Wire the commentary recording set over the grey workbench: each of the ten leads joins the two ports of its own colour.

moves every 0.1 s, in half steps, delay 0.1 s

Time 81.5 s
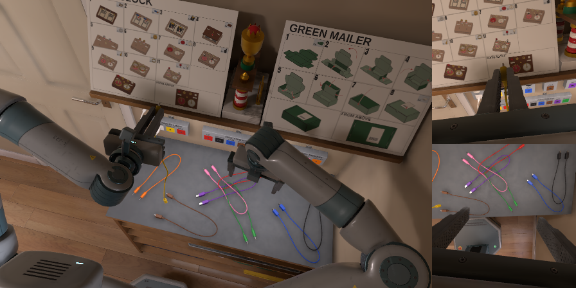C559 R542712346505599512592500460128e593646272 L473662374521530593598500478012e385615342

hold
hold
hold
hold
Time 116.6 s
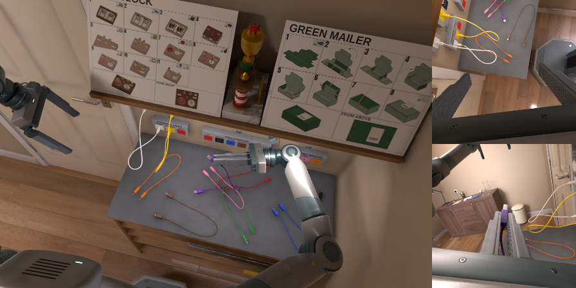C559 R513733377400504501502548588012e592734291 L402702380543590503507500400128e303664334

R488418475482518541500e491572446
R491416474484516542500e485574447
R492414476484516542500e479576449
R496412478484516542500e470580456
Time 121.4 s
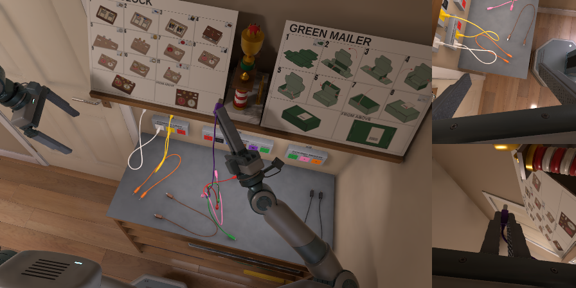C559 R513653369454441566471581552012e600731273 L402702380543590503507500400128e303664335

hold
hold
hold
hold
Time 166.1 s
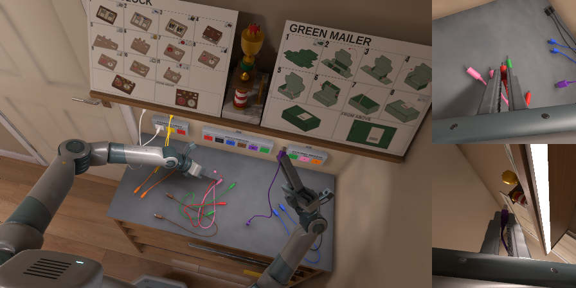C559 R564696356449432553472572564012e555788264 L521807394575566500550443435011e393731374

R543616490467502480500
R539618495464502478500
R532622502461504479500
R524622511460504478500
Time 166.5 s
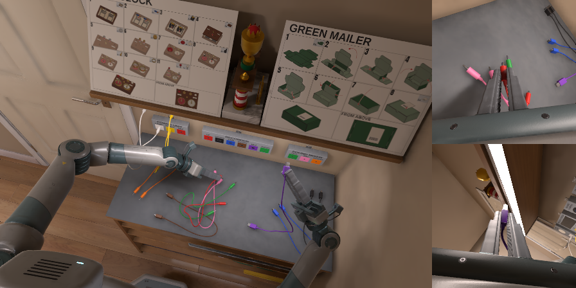C559 R571717355443452567483586547012e562786250 L521807394575566500550443435011e393731374

R512622522460506480500
R497620534460506480500e532474456
R483618547463506483500e524480471
R473616554465506484500
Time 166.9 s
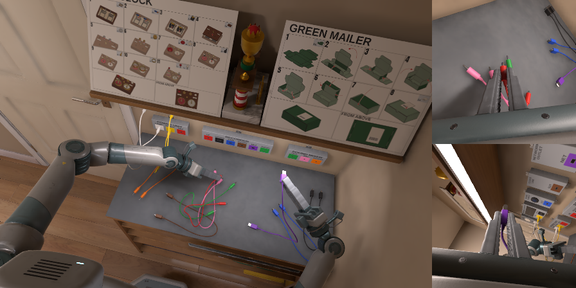C559 R571736360441473576493596529012e567782241 L521807394575566500550443435011e393731374

R463614562469506489500
R455614566472508491500
R453610570474508495500
R454608573479508496500
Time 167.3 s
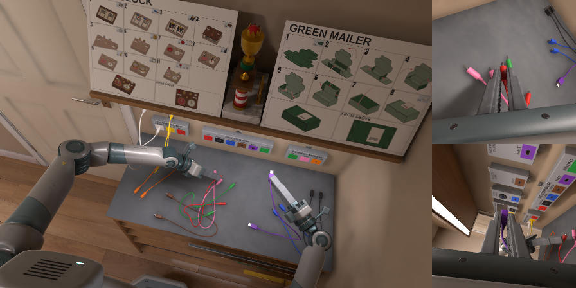C559 R565757372443489582499599512012e566782242 L521807394575566500550443435011e393731374

R456602576482506498500
R460600581487506498500
R465594585488504499500
R473586588491504499500
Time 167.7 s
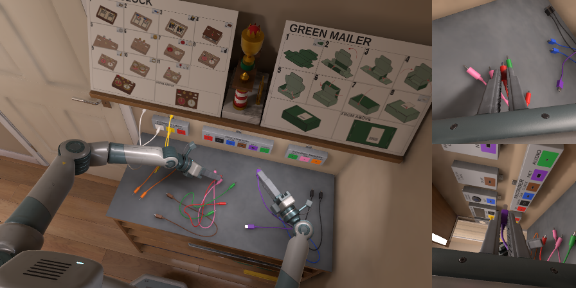C559 R558775386446497584500600503012e561786252 L521807394575566500550443435011e393731374

R481574589493504500500
R488562590
R496548584
R504534577
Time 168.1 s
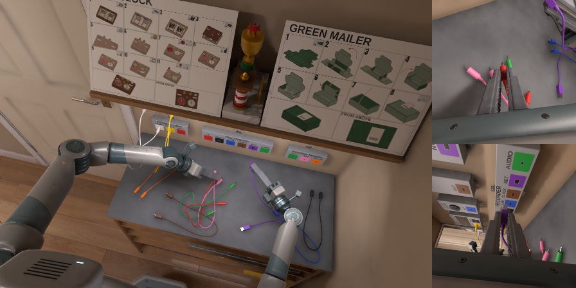C559 R556787402447499585499600501012e556787268 L521807394575566500550443435011e393731374

R506522562
R505510549
R504502534
R503498521
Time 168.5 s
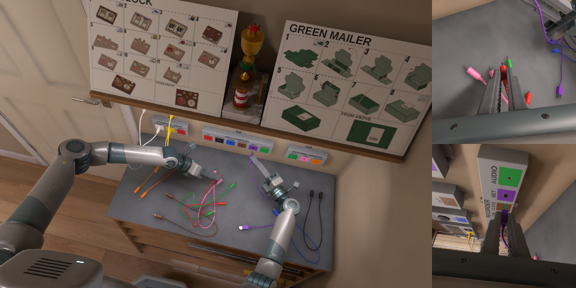C559 R557791412447499585499600500012e554784279 L521807394575566500550443435011e393731374

hold
hold
R498498499
hold
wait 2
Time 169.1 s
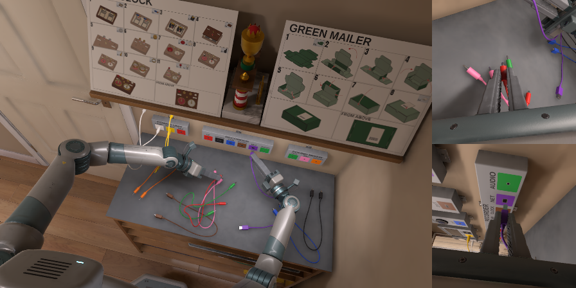C559 R558791414447500585500600500012e554784280 L521807394575566500550443435011e393731374

hold
R498496499
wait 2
R498494499500504500500
R497494501499508497500
R497494505
R497494508
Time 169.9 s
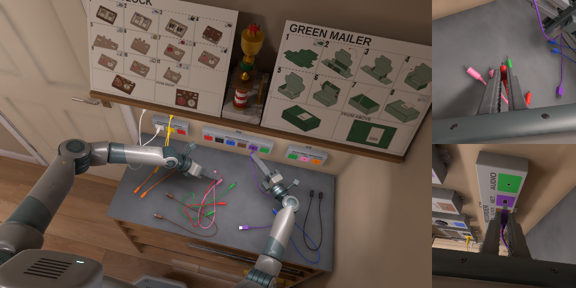C559 R558790414450501587501600500012e554785279 L521807394575566500550443435011e393731374

R500494514
R502496516
R502498518
R502498518
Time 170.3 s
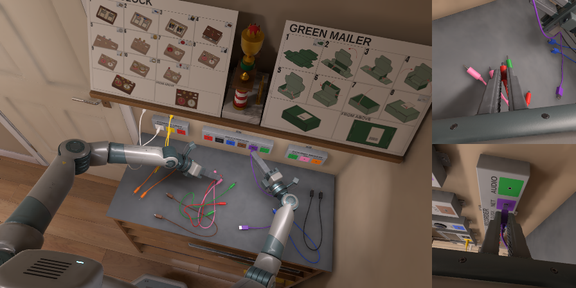C559 R558790417450500587501600500012e554784282 L521807394575566500550443435011e393731374

R502496518500502500500
R504496527
R505496532500506500500
R508496539500508500500
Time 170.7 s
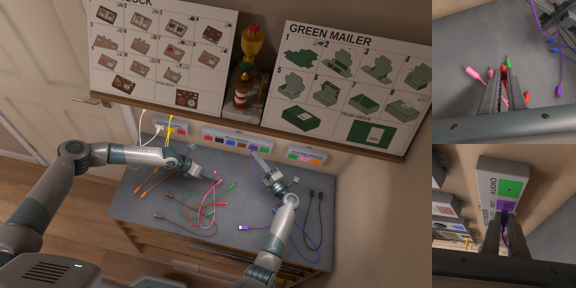C559 R558790417448500586501600500012e554782284 L521806393575566500550443434011e393731374

R510496543
R509496544
R505496528
hold
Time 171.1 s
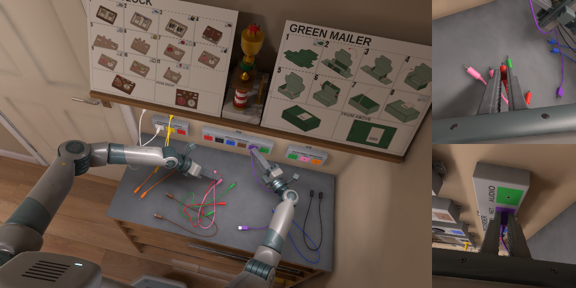C559 R559790421450500586501600500012e553781287 L521806393575566500550443435011e393731374

hold
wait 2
R504496512
R501496506500504500500
R500496500500502500500
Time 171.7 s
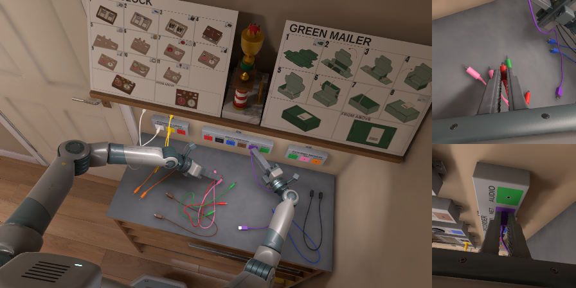C559 R559790421450500586501600500012e554781287 L521806393575566500550443435011e393731374

R498496496
R498496496
R498496496
hold
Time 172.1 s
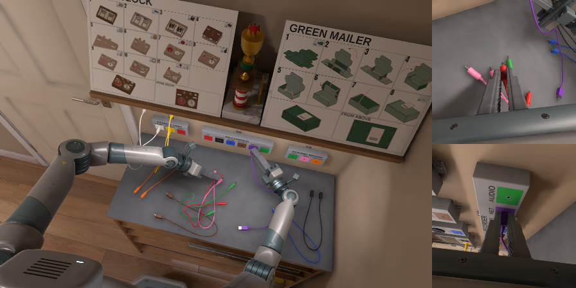C559 R559790421450500586501600500012e553782286 L521807394575566500550443435011e393731374

hold
hold
R498496496500500500518
hold
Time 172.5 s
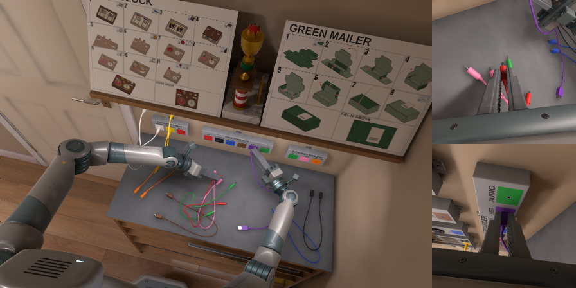C559 R559790421450500587501600500026e553782286 L521807394575566500550443435011e393731374

hold
hold
R499498494
R509498475e512500482
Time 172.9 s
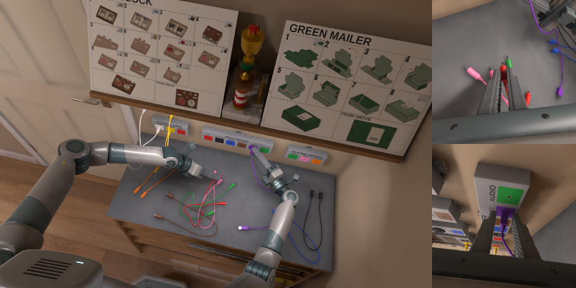C559 R559790420450500587501600500030e554782286 L521807394575566500550443435011e393731374

R520498453
R525496435503496495500
R522496428507492490500
R512494431511484483500
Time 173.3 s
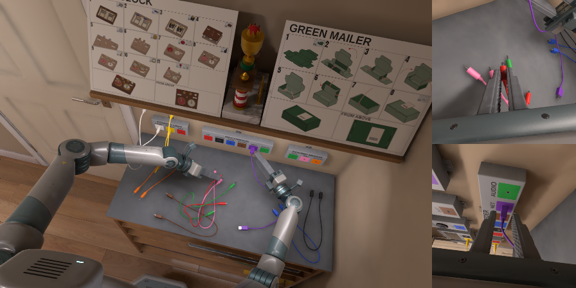C559 R563790409448501585504600502030e557783278 L521806393575566500550443435011e393731374

R503496435514480476500
R494496438517476471500
R489498437520474467500
R488496439520472467500
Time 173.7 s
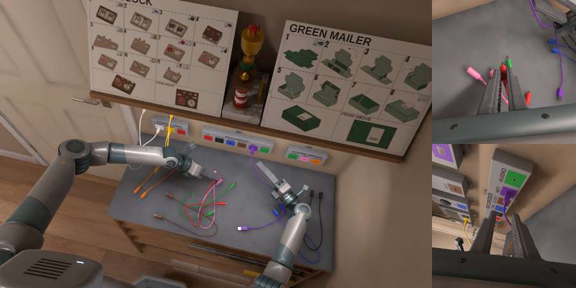C559 R563790400438502579518598512030e561782273 L521807394575566500550443435011e393731374

R488496439520472467500
R488496439520472467500
R486498438520472467500
R485498439518470466500
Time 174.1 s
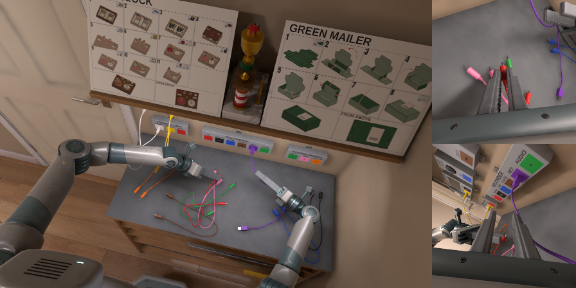C559 R561790389427507568534590527030e566779271 L521807394575566500550443435011e393731374

R485498439519472465500
R485498439518472466500
R485502437520472467500
R485504437520472467500
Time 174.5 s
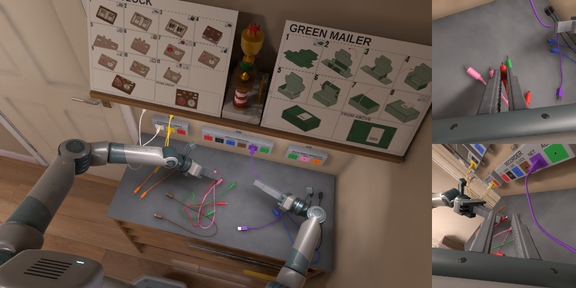C559 R559790379419516556545578544030e570777267 L521807394575566500550443435011e393731374

R486504438520472467500
R488504439520472467500e528480480
R488504439518472466500
R488506439518472466500
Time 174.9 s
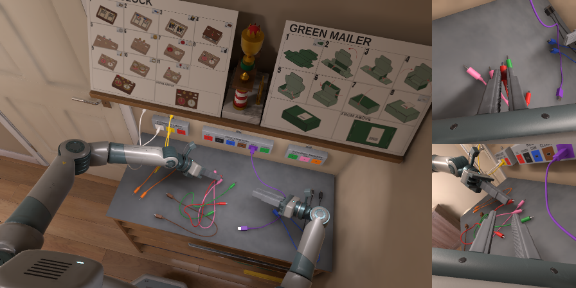C559 R557791368415527545551562560030e574774263 L521807394575566500550443435011e393731374

R487508441518472466500
R487508441520472467500
R489510442520472467500
R488512439520472467500
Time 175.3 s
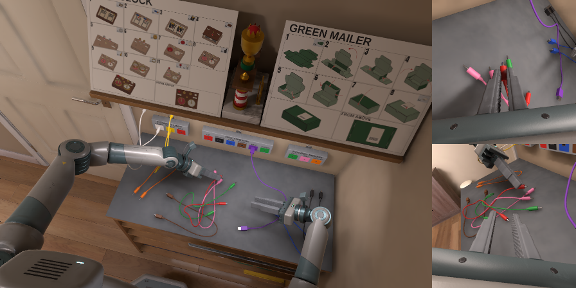C559 R555793358415540534550544575030e578771257 L521807394575566500550443435011e393731374

R489516442520472467500
R490520443520472467500
R491522446518472466500
R491528448518472466500
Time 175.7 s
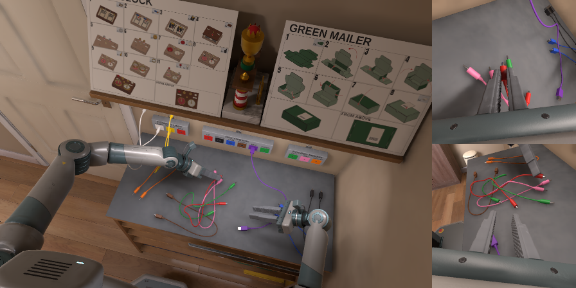C559 R554797348419553526544524587030e580769250 L521807394575566500550443435011e393731374

R492532454518472466500
R494540462520474467500
R497540469517474471500
R497536479514480476500
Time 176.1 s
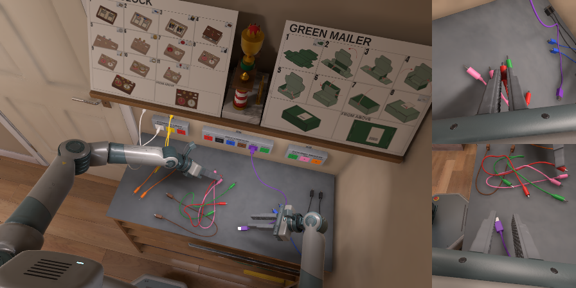C559 R553805341428567519530505595030e582768245 L521807394575566500550443435011e393731374

R499524487509486482500
R499512494
R498504496
hold
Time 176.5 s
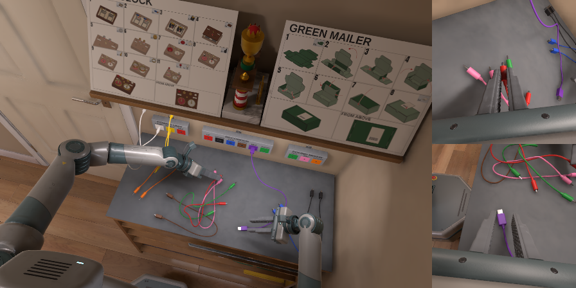C559 R553807340432571519526500596030e582768244 L521807394575566500550443435011e393731374

hold
hold
R490502501501486506503
R484508502502474511500
R478512504503464517500
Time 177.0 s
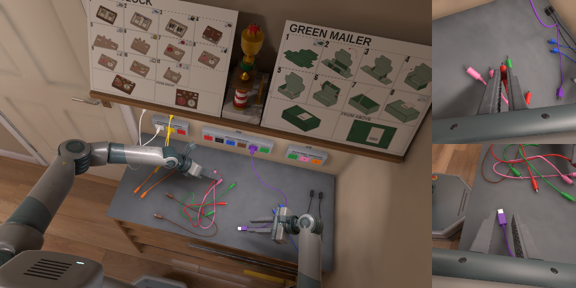C559 R553808340430569516522500597033e582768247 L521806393575566500550443435011e393731374

R478514504502462518500e494500578
R479520503502466516500e500492568
R486528500501474510500e500492553
R489536498501486506500
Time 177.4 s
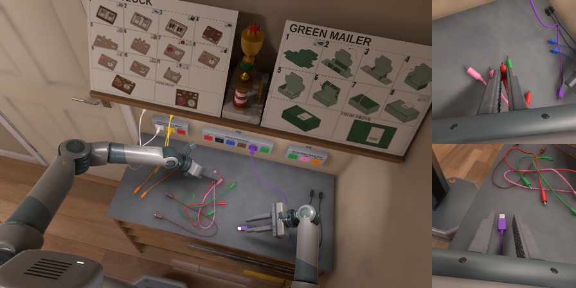C559 R549811341421561500501500600033e581768259 L521807394575566500550443435011e393731374

R492538497
R492534497
R494526498
hold
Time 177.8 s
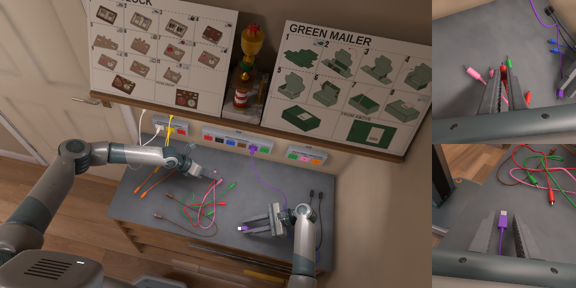C559 R548818341420560497497500600033e579770260 L521807394575566500550443435011e393731374

R498504499
hold
R498500499500500500467
hold
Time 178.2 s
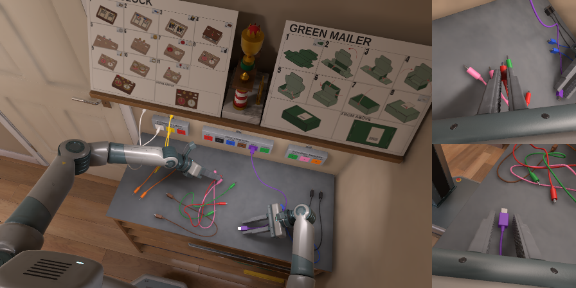C559 R548819341420560497497500600028e579770261 L521807394575566500550443435011e393731374

hold
hold
hold
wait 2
R497474501501502498500
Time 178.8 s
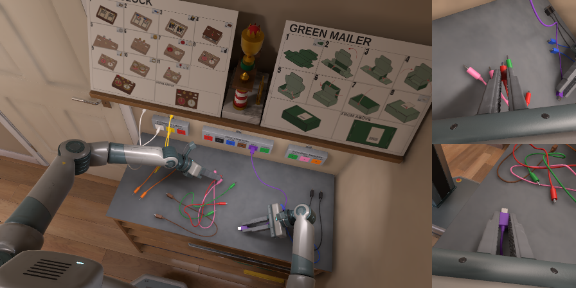C559 R548819341420560497497500600017e579770261 L521807394575566500550443435011e393731374

R497450501501506498500
R500426507501514498500
R501422513500522500500
R502422526499532502500
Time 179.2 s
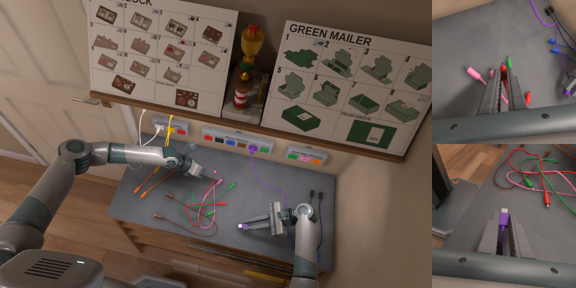C559 R548809342421561503504500600017e582767257 L521807394575566500550443435011e393731374

R507428533499540502500
R508432542499546502500
R510434546500548500500
R513436549500548500500
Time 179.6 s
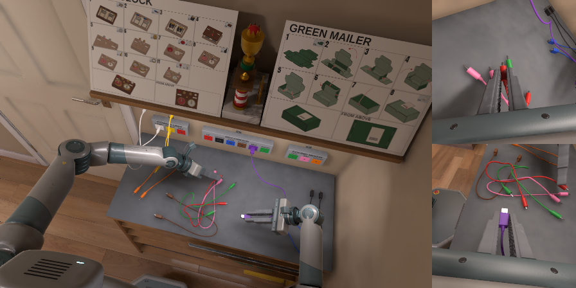C559 R550797349424561523529501596017e584766250 L521807394575566500550443435011e393731374

R513438549500548500500
R515438553500548500500
R515440553500546500500
R516440554500546500500
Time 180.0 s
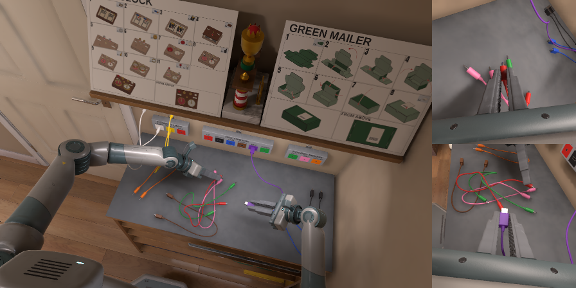C559 R553787358434561543555501583017e585764247 L521807394575566500550443435011e393731374

R516442554500546500500
R519442554501548498500
R519444554501548498500
R521444555500548500500
